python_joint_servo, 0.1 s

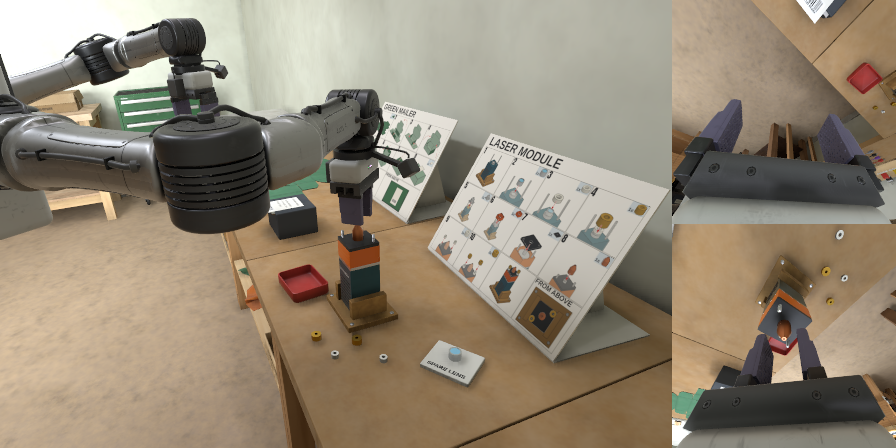R joints 85 84 -85 102 89 -90 -87, 432 -531 202, 0 0 -100, -97 -26 0, 32. L joints 102 6 -84 94 103 -96 89, 441 -80 330, 0 0 -100, 0 -100 0, 94. Torso joints 361. Base. Camera -128 -963 495, 69 60 -40, 63 -77 -6
right.servo_j([1.480, 1.457, -1.481, 1.775, 1.561, -1.572, -1.518])
right.gripper.move(0.032)
left.servo_j([1.783, 0.103, -1.466, 1.638, 1.791, -1.681, 1.558])
left.gripper.move(0.094)
torso.move(0.361)
base.move(0.000, 0.000, 0.000)

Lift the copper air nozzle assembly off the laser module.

right.servo_j([1.464, 1.457, -1.487, 1.775, 1.555, -1.551, -1.518])
